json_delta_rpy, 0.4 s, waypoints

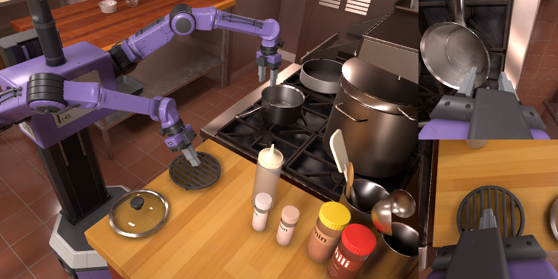R 549 141 48, 57 8 -82, 14 -99 0, 0. L 504 647 124, 11 -2 -99, -98 17 -11, 51. Camera 1093 -448 825, -49 59 -65, 77 64 1

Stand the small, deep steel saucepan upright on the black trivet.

{"right": {"position": {"x": -5.0, "y": -77.8, "z": 50.1}, "rotation": {"roll": -0.4, "pitch": 4.6, "yaw": 0.3}, "grip": 0.16}, "left": {"position": {"x": 6.1, "y": -0.6, "z": -53.8}, "rotation": {"roll": 0.1, "pitch": -0.1, "yaw": 0.0}}}
